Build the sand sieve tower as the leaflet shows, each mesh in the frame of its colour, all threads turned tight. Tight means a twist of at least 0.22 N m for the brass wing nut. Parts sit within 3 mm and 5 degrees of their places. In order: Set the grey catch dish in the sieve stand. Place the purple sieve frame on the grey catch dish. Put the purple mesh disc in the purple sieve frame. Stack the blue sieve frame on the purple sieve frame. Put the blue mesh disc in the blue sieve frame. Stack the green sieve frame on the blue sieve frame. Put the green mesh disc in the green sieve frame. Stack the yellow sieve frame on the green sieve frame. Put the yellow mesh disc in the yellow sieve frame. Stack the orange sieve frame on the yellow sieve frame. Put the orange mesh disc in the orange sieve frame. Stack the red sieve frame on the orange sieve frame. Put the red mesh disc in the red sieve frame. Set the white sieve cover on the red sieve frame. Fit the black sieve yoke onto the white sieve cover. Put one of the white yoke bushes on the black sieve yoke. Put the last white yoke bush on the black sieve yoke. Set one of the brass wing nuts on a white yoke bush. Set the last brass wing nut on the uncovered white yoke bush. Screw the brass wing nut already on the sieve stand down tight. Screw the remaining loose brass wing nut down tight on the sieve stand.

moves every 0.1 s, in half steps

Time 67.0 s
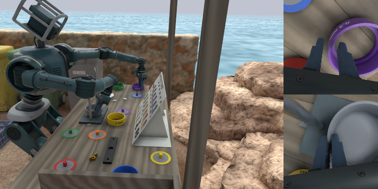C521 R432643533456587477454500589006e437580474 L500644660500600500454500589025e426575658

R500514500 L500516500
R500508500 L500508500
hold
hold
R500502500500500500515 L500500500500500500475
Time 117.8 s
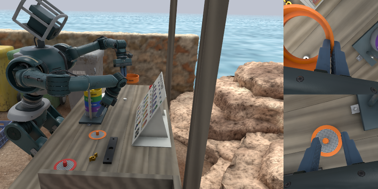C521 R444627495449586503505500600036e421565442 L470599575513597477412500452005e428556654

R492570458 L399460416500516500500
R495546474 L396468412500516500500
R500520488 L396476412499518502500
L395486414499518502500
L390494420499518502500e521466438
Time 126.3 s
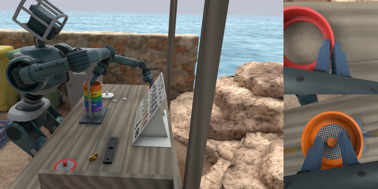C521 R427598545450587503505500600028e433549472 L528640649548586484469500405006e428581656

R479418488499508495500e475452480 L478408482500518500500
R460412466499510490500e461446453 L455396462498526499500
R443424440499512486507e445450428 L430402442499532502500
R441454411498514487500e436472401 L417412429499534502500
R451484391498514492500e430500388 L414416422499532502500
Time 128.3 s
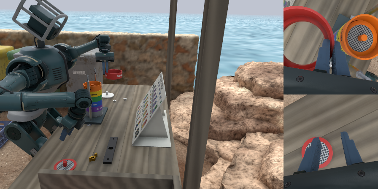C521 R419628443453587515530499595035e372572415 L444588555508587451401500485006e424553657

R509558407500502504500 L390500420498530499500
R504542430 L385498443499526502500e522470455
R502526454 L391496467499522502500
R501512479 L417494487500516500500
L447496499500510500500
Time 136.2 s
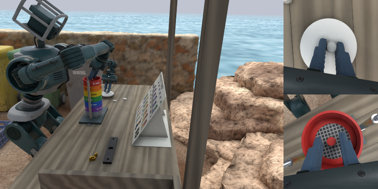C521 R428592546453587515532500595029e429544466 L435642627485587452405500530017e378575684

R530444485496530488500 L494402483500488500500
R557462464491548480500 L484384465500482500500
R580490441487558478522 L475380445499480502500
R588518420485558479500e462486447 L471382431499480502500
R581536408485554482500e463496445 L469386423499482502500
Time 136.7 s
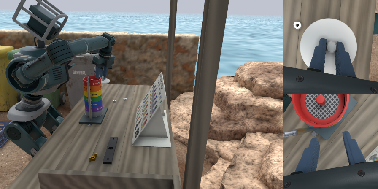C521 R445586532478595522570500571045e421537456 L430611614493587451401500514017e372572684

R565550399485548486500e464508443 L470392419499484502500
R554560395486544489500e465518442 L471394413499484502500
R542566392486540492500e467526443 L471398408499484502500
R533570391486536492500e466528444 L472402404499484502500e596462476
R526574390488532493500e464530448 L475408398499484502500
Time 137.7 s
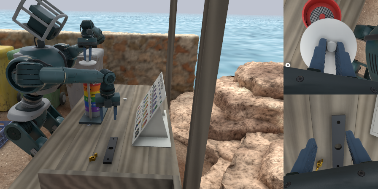C521 R461622478499600508599500516051e403552429 L419568563507587451401500487017e418546660

R518576404491526499500e483542478 L535530395497486501500
R519568418491524499500e492538486 L544558424498490499500
R518548443491520499500 L540560456498494499500
R514528464494512499500 L527544479
R508514484498506499500 L515522495500498500500
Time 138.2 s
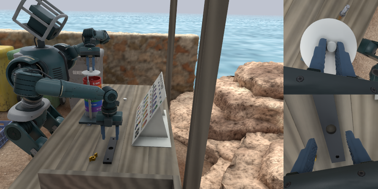C521 R465637459500600501600500497051e401560426 L428578545510587451402500480017e429544645

L505508499500498500500
R500500500
hold
hold
hold
R499522502497500501500 L500510500
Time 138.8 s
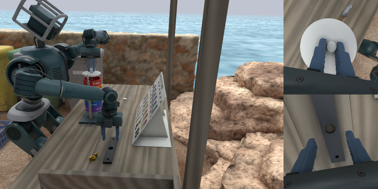C521 R466638458500600501600500496051e401560426 L428579545511587451402500479017e429545645

R498546503 L502522501
R497558501 L502528501
R500554500e507532500 L499526502
R500542500 L499518502
R500528500 L500512500
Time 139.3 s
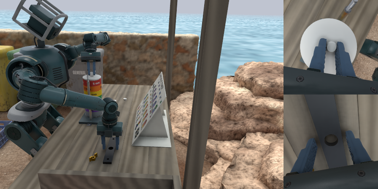C521 R465651458499600500600501496051e403566427 L429585545511587451402500479017e430547646

R502512501 L500508500
hold
hold
R500500500500500500479 L500500500500500500514
hold
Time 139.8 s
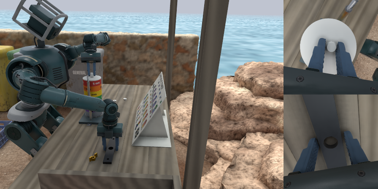C521 R465651459500600500600500496046e404567427 L429586545511587451402500479020e430548646

hold
hold
hold
hold
R500484500500500500490 L500486500
R499466502 L502472501500498500500
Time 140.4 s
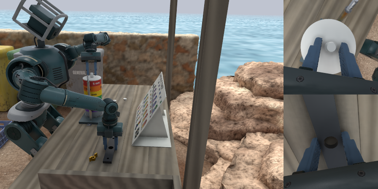C521 R465650459500600500600500496037e404566427 L429584545511587451402500479031e430547646

R498434508 L511454509503486502500
R495408520 L523444521506472501500
R488394547 L542454546510456503500
R483394571 L560476571511446504507e464478532
R479400590e515452521 L568512590512454507500e467504548
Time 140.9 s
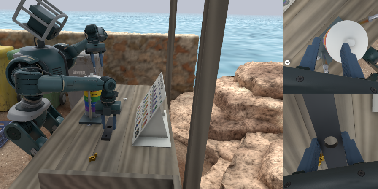C521 R463625470500600500600500496037e401559427 L439575556523590463415500448038e425541649

R477406596500502500500e521450527 L560544594512470507500
R477412600e528448535 L548574592512490507500
R475416604 L536592584510502506500
R476418607 L526600577509510505500
R476420607 L521604571509514505500
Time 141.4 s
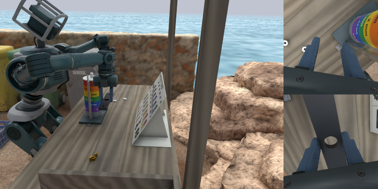C521 R457605494500600499600500495037e409546437 L449593577519594471418499443038e418554663

R475424608 L516606566508514502500
R472426609e530444570 L513610564508514502500e464548537
R470430612e528442578 L510610564505512503500
R469432614e524446584 L511608563505510503500
R466438615e520452587 L510600557
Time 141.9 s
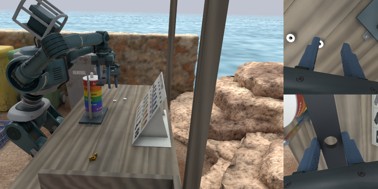C521 R449584526500600499600500495037e417531456 L453625595512596476411499454038e409567673

R463442613e515456591 L506586548504502500500
R461450607e510460588 L504560535
R463460597 L504538521
R472474570 L501518510
R481484543
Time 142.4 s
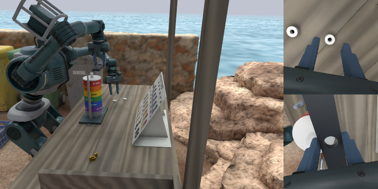C521 R440573550500600500600500495037e419522477 L454637602512597477411500454038e405572675

R491494518
R499498506500502500500
hold
R501500498500500500500
R499500497
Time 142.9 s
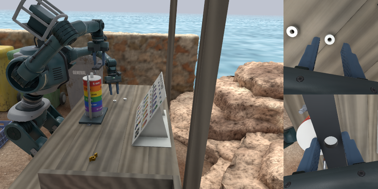C521 R439573552500600500600500495037e419522479 L454636602512597477411500454038e405572675

R490502494
R479506488
R467508480
R461508476 L500504500
R460512478 L501522498
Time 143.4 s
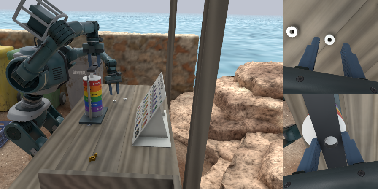C521 R432575547501600500600499495037e417521474 L454637602512597477411500454038e405572675

R466516482 L500540496
R481518489 L499550497502500501500
R491518495 L500550500
R498520499 L500540500
R500520500 L500526500
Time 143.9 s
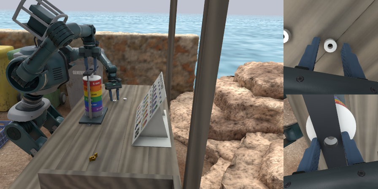C521 R428580545500600500600500495037e417522471 L454648601511597478411500454038e407575674

R500512500e499500502 L499512502
R500504500e497496501
Re497496501 L500500500
L500500500500500500472
hold
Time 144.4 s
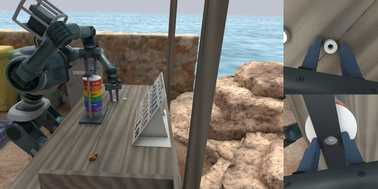C521 R428581545500600500600500495037e417522471 L454649601512597478411500454028e407576674

hold
hold
hold
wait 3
R500512500
R500526500
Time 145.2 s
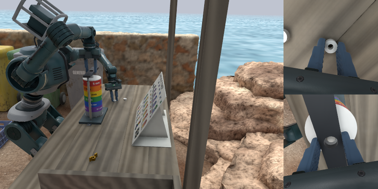C521 R428583545500600500600500495037e417522471 L454649601512597478411500454021e407576674

R500534500
R500530500
R500520500
R500512500500498500516
R499506502
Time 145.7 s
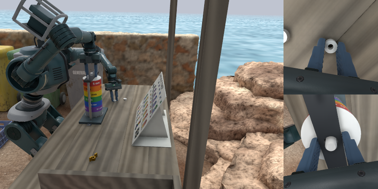C521 R429588545500600500600500495039e419524471 L454649601512597478411500454021e407576674

R500502500500500500500
hold
hold
R500500500
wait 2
R500486500 L500488500
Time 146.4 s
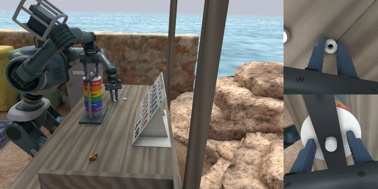C521 R428589545500600500600500495053e419524471 L454649601512597478411500454021e407576674

R499468497 L500470500
R502442485503506499500 L498440496500498500500
R506426466507514500500 L493416491499496502500
R516436430510520499500e456498422 L484396481500492500500
R522462397511524497481e448516396 L475386471500488500500e501460498
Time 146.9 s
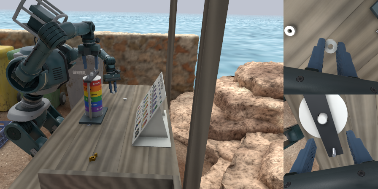C521 R431574535501600505599500485052e413522462 L451629599513597478413500450021e405571675

R525494377511524497500e446538384 L469384465500488500500e510454492
R526518376510522499500e447554386 L469382463499490502500
R524542382508520498500e447566398 L467384462499490502500
R521558387508518498500e444572410 L467386462500490500500
R520570393507516497500 L465386461502490501500
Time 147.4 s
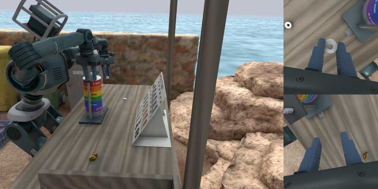C521 R437583504505599514594500466034e399537434 L443599589515596479419500442021e409559671

R520578397505514499500 L466388456502488501500
R519584402505514499500 L462394447499488502500
R518588404505512496500 L458406438499490502500e527426447
R517590405505512496500 L456428429500492500500e527426439
R517588405504512498500 L460452427500492500500e524436437
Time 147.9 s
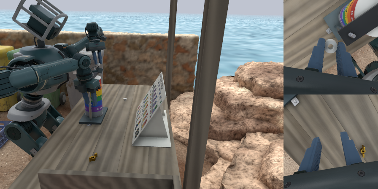C521 R442605478509598518590500456034e383558419 L432575573517597481424500434021e416541659

R519588406504512498500 L471474443
R519588406504510498500 L482488464
R520586405504510498500 L491498483
R521582403504510498500
R519574406502510497500
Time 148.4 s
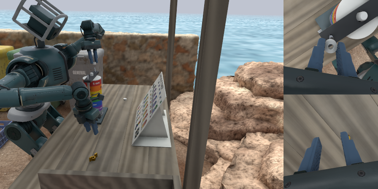C521 R446626456512597521586501448034e370570415 L428573567517597481425500433021e419534651

R515562416502508497500 L502500501500498500500
R512542437
R509526461501502498500 L500500500500500500500
R505510484 L500500500
R503502495
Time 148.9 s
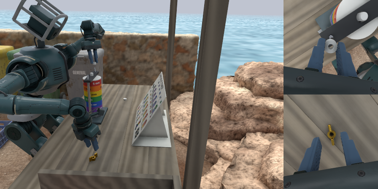C521 R449636441514596522584500445034e368572415 L428573567517597481426500433021e419534651

hold
hold
L504510493
L505522487
L504524489
L500520496
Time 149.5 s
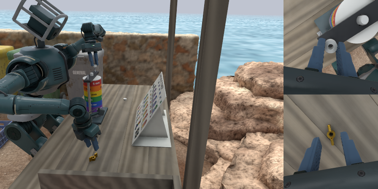C521 R449636441514597522584500445034e368572415 L429577565517597481426500433021e421535650

L500520500
L500520500
L500514500
hold
hold
hold
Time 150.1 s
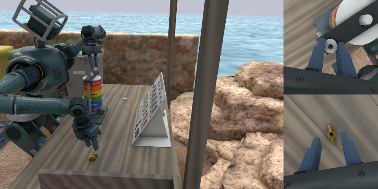C521 R449636441515597522584500445034e368572415 L429580565517597481426500433021e421537650

L500512500
L500524500
L500526500
L500516500500500500515
L500506500
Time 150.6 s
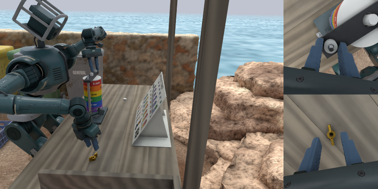C521 R449636441514597522584500445034e368572415 L429584565517597481426500433031e422538650

hold
hold
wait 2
L500486500
L503468502
L512444512
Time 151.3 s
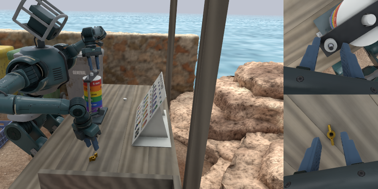C521 R449636441514597522584500445034e368572415 L429583565517597481426500433036e422537650

L524428526
L550440553498500499500e474506536
L573468577498500499503e472528551
L582512589e473548556
L578550584
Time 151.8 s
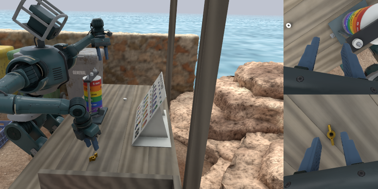C521 R449636441514597522584500445034e368572415 L443571580517596479426499433039e416542660

R500500500 L566580572
L555600561
L547612554
L543614549
L539616544e481546524
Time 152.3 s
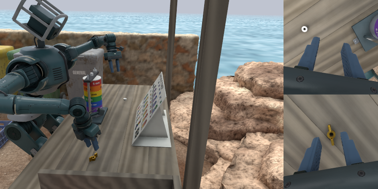C521 R449636441515596522584500445034e368572415 L458596596517596480426499433039e411559670

L537618543501498498500e481540519
L537618543
L537614543
L535604542
L531592537
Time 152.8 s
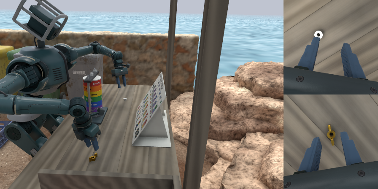C521 R449636441514597522584500445034e368572415 L468626607517596480426499433039e408569673

L524566526
L516540516
L508516507
hold
hold
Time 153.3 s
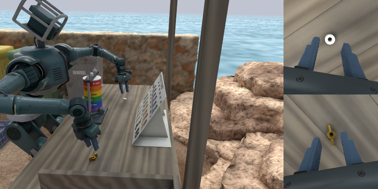C521 R449636441515597522584500445034e368572415 L471636611518596480426500433039e408572673

L500500500502500501500
L500500500
L501510498
L500530496
L500548496e510506495
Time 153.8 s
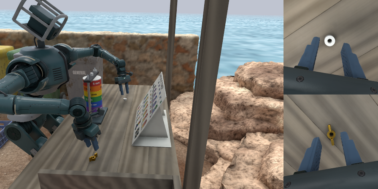C521 R449636441515597522584500445034e368572415 L471640611517597481426500433039e409573673

L501552498
L502544501501500498500
L499532502
L500518500
hold
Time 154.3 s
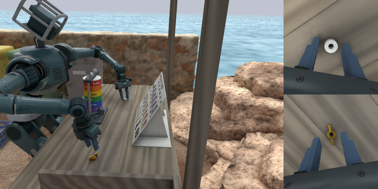C521 R449636441515597522584500445034e368572415 L472649611518597481426501433039e411575672

hold
hold
L500500500500500500471
hold
hold
hold
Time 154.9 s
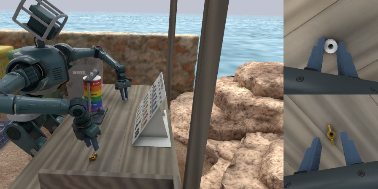C521 R449636441514597522584500445034e368572415 L472649611518597481426501433022e411575672

hold
hold
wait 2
L500484500
L499466497
L496440488500504500500
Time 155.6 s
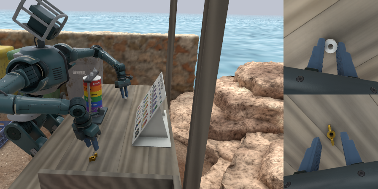C521 R449636441514597522584500445034e368572415 L472646611518597481426501433021e410574672

L490418470499508502500
L479406445499512502500
L470406421500512500500
L463408410500512500500e536460471
L461410409499510502500e540454464
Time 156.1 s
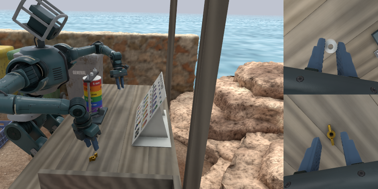C521 R449636441514597522584500445034e368572415 L464621593516597480420500440021e415567668

L461410409499508502500
L462410407500508500500
L461410409500508500500
L460412408499508502500
L458414407499508502500e535438430
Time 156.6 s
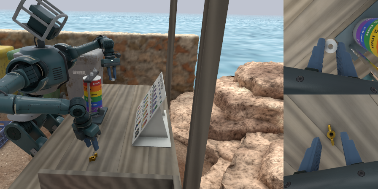C521 R449636441514597522584500445034e368572415 L454597569514597478416500446021e426554655

L454416405500508500500
L449420406500506500500
L446426404497506501500
L441434404497506501500
L435442403500508500500
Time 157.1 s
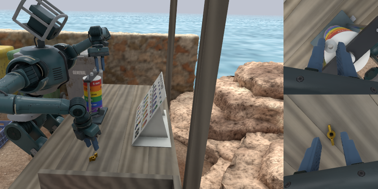C521 R449636441514597522584500445034e368572415 L441579546512597478413500451021e433538633

L431458409500506500500
L433472420497504501500
L450486444497504501500
L467494466
L484500484
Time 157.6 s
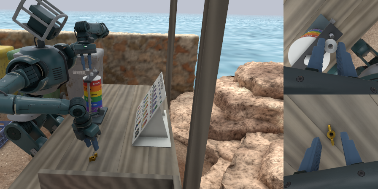C521 R449636441514597522584500445034e368572415 L426572528512597477411500454021e432530615

hold
hold
hold
L504504498
R500504500 L506510494
R499524502500502500500 L505514491
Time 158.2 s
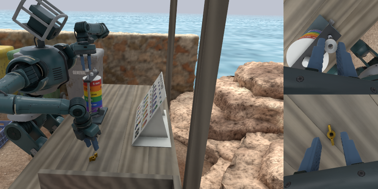C521 R449637441515596522584500445034e368572415 L427573527511597477411499454021e433530614

R496546502499504502500 L505516491
R496560502 L504518493
R500558500 L502518497
R500544500 L500520500e500500500
R500528500 L500520500
